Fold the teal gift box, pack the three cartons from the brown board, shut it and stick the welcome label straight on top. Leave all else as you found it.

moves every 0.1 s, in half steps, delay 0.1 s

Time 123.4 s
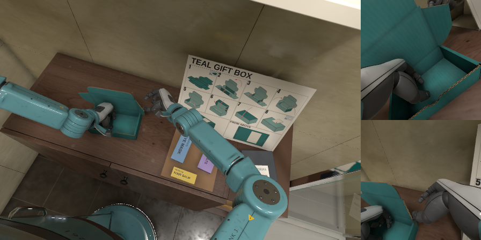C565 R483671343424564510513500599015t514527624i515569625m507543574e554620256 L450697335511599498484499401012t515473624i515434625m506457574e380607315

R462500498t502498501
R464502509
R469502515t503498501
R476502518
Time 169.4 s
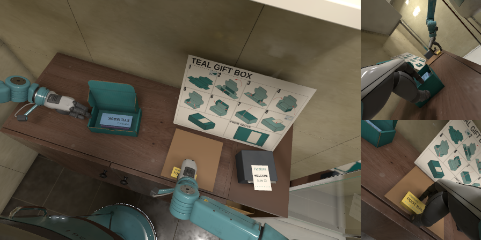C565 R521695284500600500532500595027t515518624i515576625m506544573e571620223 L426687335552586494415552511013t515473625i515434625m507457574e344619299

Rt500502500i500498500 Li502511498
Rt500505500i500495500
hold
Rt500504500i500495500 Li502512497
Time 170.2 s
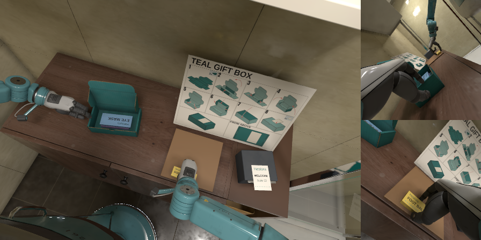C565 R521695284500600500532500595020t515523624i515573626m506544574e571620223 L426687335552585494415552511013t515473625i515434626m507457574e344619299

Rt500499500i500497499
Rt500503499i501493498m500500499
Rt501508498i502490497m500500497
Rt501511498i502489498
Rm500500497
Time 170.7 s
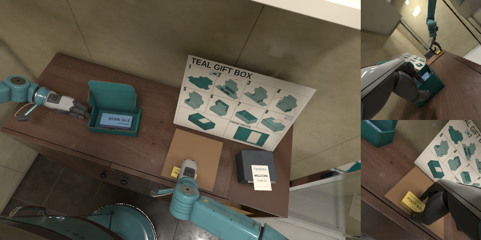C565 R521695284500600500532500595019t515523624i515570625m506544573e571620223 L426687335552585494415552511013t515473625i516434626m507457574e344619299

Ri501490498m500500497
Rm500500497
Rm500500497
hold
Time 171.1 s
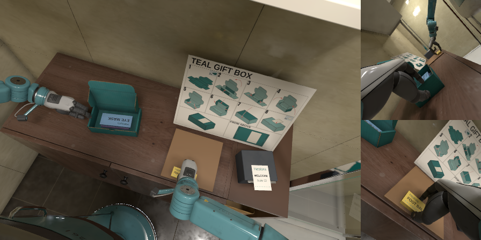C565 R521695284500600500532500595018t515524624i515570625m506544569e571620223 L426687335552585494415552511013t515473625i516434626m507457574e344619299

Rm500500497
hold
R500496503m500500497
R500470503
R498442504 Li501512496
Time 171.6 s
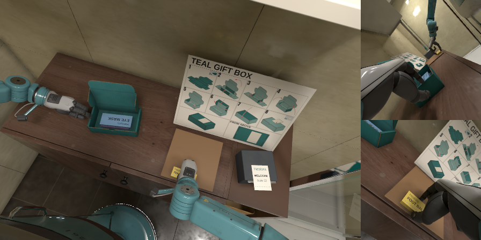C565 R521694284500600500532500595018t515524624i515570625m507544565e571620223 L426687335552585494415552511013t515473625i516434626m507457574e344619299

R495432511m500501498
R486438522500498500500
R473454544502496499500e491490546
R461470565503494498500e479502570
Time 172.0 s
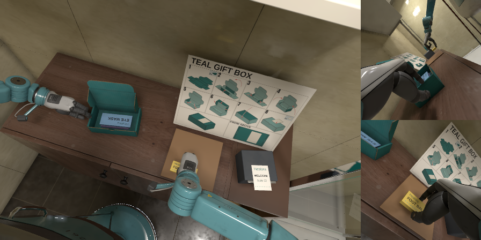C565 R519680287500600500531500595019t515524624i515570625m507545563e573616224 L426687335551586494415552511012t515473625i515434625m507456574e344619299

R453480581506492498500e469510579 Li501511498
R444482587506490498500e463512581
R437482583506490498500e455510582
R428484574507490500500e449510579
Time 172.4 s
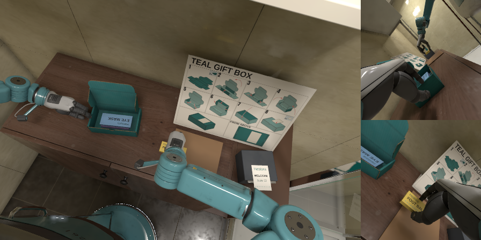C565 R508676304501600504525496597019t515524624i515570625m507545563e567617240 L426687335551586494415552511013t515473625i515434625m507457574e344619299

R414490555509490499500e442516574
R403496536509490499500e435522567
R396500521507490500500e429524562 Li502512497
R394502510507492500500e425524557
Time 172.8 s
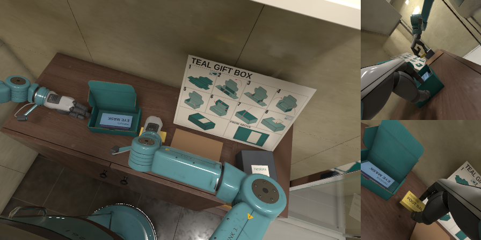C565 R489674315502600510518490598019t515524624i515570625m507545563e554620257 L426687335551586494415552511013t515473625i515434625m507457574e344619299

R393504506506492498500e421524552
R395504505506490498500e417520545
R401502510507490500500e419516539
R411502517506492501500e426510531
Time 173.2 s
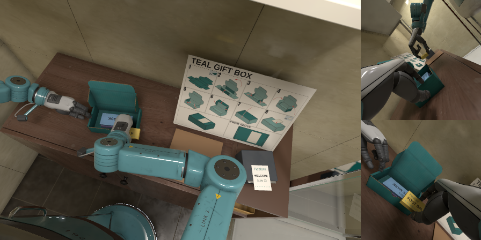C565 R466674316502599514511486598019t515524624i515570625m507545563e537625268 L426687335551586494415552511013t515473625i515434625m507457574e344619299

R435506537500494500500
R461508555497496500500
R484508573494498502500
R499512580491500501500
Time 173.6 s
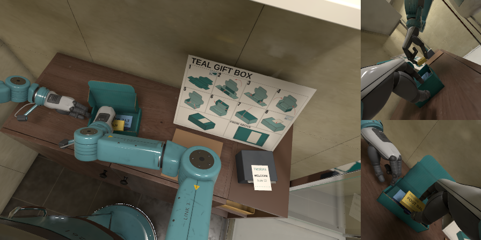C565 R454675325502599514508486599019t515524624i515570625m507545563e523626274 L426687335551586494415552511013t515473625i515434625m507457574e344619299

R502524565488500501500
R503538542487500502500e479498505
R504548522487500502500e484506502
R503552510487500502500e486514498
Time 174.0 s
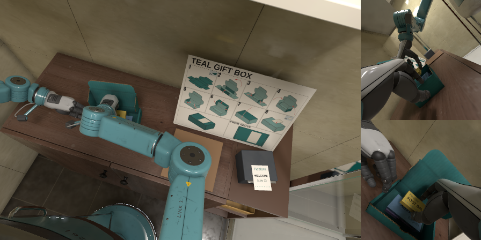C565 R454682336501600505508495600019t515524624i515570625m507545563e517625276 L426687335551586494415552511013t515473625i515434625m507457574e344619299

R501546504
R500534503
R501518502
hold
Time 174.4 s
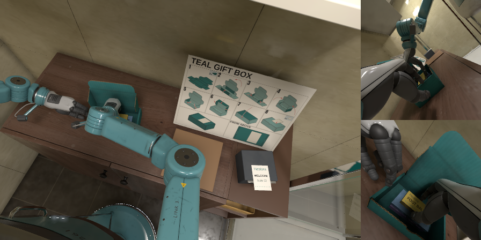C565 R454690336500600500508500600019t515524624i515570625m507545563e514628275 L426687335552586494415552511013t515473625i515434625m507457574e344619299

R500502500
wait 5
R500504503
Li502511498
R500504500
hold
Rt501505499i501495499
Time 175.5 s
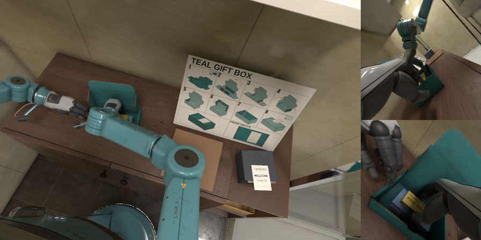C565 R454690336500600500508500600019t515524624i515571625m507545563e514629275 L426687335552586494415552511013t515473625i515433626m507457574e344619299

Rt500499500i500499500 Li502512497
Ri500501500
Rt500498500i500501500
Rt500497500i500502500
Ri500502500
Rt500497500
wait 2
Rt500498500m500499502
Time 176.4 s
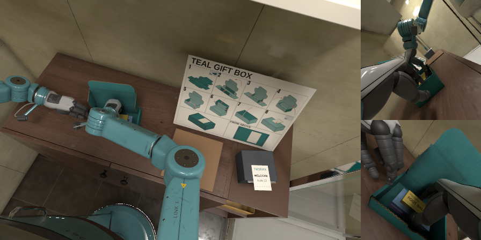C565 R454691336500600500508500600024t515520624i515574625m507545563e514629275 L426687335552585494415552511013t515473625i516434626m507457574e344619299

R498486501
R499460498501500502500
R503436490507500507500m500500504
R502422476516498515500m500500506e555480495
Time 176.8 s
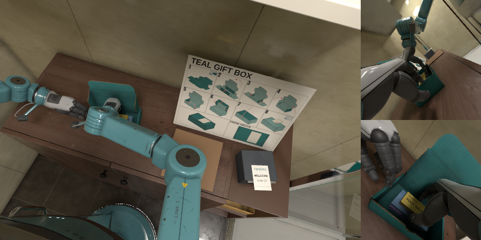C565 R454687336500600501508499600025t515519624i515574625m507544564e516628275 L426687335552585494415552511013t515473625i516434626m507457574e344619299

R507412473518498522500m500499507e566478489 Li501512497
R516404478510498527500m500500506e568476485
R522400486502498530500e566472482
R525402490499498530500e560470481
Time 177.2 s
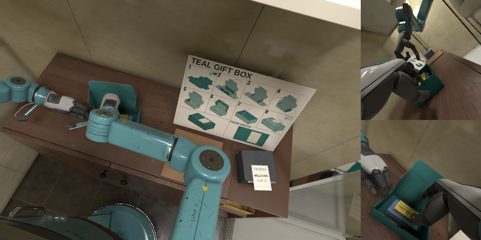C565 R455668331485598511508490599025t515519624i515574625m507543572e529623273 L426687335552585494415552511013t515473625i515434625m507457574e344619299

R522412499499498526500m500500501 Li502511497
R517430510498498521500
R515450534496498515500
R513466562493498510500
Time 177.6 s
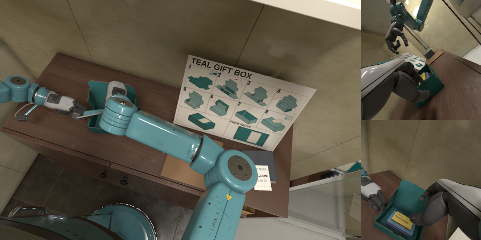C565 R459647331464593510508492599025t515519624i515574625m507543574e540616270 L426687335552585494415552511013t515473625i515434625m507457574e344619299

R510478579491500509500
R507486579490500507500
R507502561494500505500e476486518
R507522540497500502500
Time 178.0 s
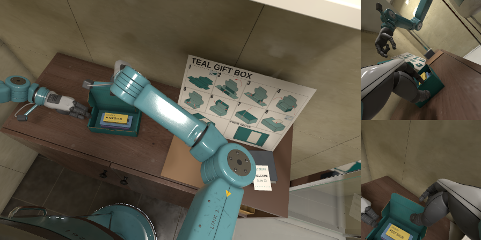C565 R461643345459591504508499600025t515519624i515574625m507543574e536613273 L426687335552586494415552511013t515473625i515434625m507457574e344619299

R502542520
R500556507
R500546500
R499524498
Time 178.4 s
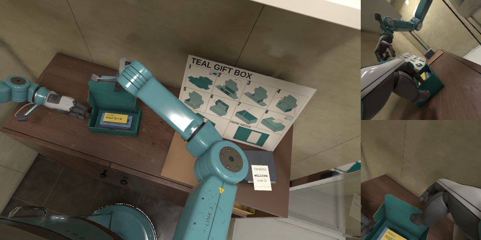C565 R462650350458591503507501600025t515519624i515574625m507543574e533616274 L426687335552586494415552511013t515473625i515434625m507457574e344619299

hold
hold
hold
Rt500504500i500495500
hold
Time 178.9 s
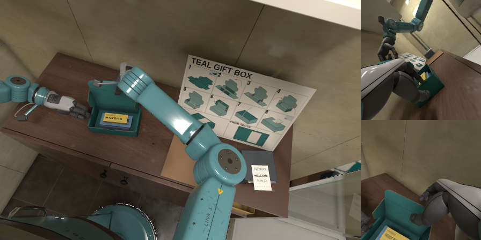C565 R462653350458591503508500600025t515519624i515574625m507543574e533617273 L426687335552586494415552511013t515473625i515434625m507457574e344619299

Rt500504500i500495500
Rt500503500i500495500
Rt500503500i500495500
Rt500503500i500495500
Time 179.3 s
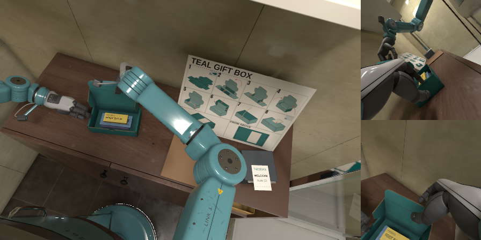C565 R462653350458591503508500600018t515523624i515569625m507543574e533617273 L426687335552586494415552511013t515473625i515434625m507457574e344619299

Rt500503500i500495500
Rt500504500i500495500
Ri501494500 Li501511498
Rt500504500i501494500
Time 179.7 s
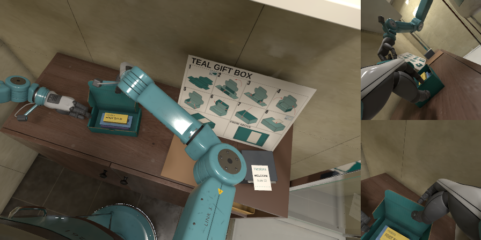C565 R462653350458591503508500600012t515527624i515562626m507543574e533617273 L426687335552586494415552511013t515473625i515434625m507457574e344619299

Rt500504500i501494500
Rt500504500i501494500
Rt500504500i501494500
Rt499504500i500495499
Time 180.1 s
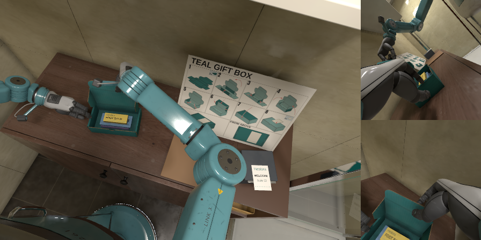C565 R462653350459591503508500600004t515531624i516555626m507543574e533617273 L426687334552585494415552511013t515473625i515434626m507457574e344619299

Rt500504500 Li502511497
Rt500504500
Rt500504500
Rt500504499i500496499
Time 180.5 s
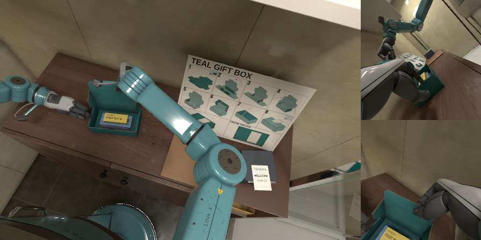C565 R462653350458591503508500600000t515535624i517551625m507543574e533617273 L426687335552585494415552511013t515473625i515434625m507457574e344619299

R500502500510500500500t502514495i503485494m500500498
R499504496526500498500t503523490i505476488m500500497
R500504490538500497500t503525488i504474485m500500497
R499504488540500498500t502526488i503473485m500500497
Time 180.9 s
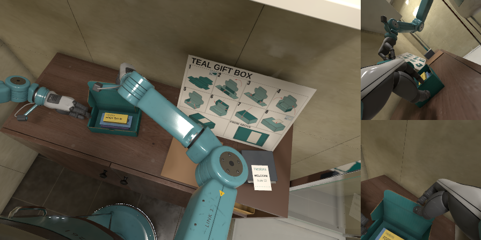C565 R462653349459590515508487599000t516538624i519549625m507544572e536622270 L426687335552585494415552511013t515473625i515434625m507457574e344619299

R497504490542500497500i504474486m500500497
R500506490542500497500i505474486m500500497e513546466
R499508488542500497500t503525489m500500497e509550464
R499510488542500497500
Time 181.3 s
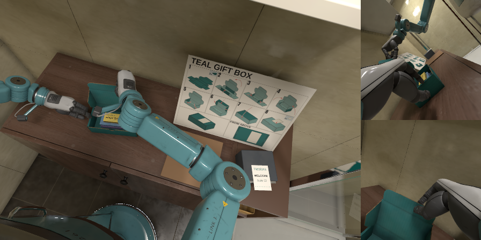C565 R462653348461584538507461592000t516539623i517549625m507544568e539629264 L426687335552585494415552511013t515473625i515434625m507457574e344619299

R500512490539500496500m500500497
R499514491536500496500
R500516493535500497500m500500497
R500516493533500498500
